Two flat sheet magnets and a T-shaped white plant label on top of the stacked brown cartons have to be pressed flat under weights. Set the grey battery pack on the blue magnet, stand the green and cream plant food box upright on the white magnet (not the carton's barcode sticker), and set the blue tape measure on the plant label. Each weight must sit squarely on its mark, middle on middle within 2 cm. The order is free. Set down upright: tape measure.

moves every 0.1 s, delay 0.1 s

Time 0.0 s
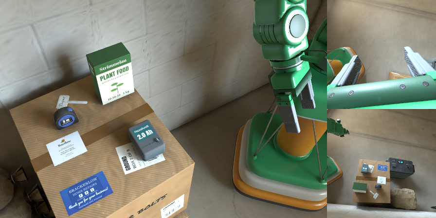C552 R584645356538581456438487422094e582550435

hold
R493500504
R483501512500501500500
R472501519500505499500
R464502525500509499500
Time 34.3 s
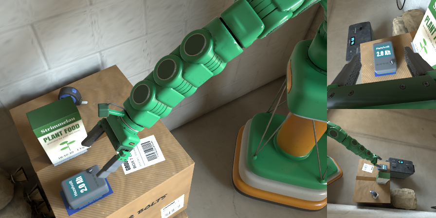C552 R457676345432561460450500586093e553593390

hold
hold
hold
hold
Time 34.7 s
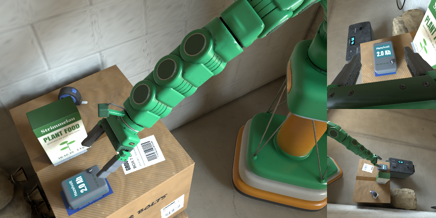C552 R457676345432561460450500586093e553593390

hold
hold
hold
hold
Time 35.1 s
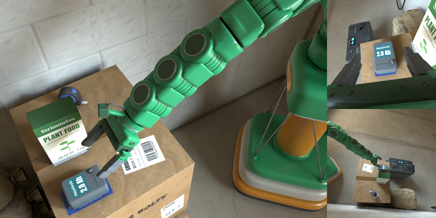C552 R457676345432561460450500586093e553593390

done
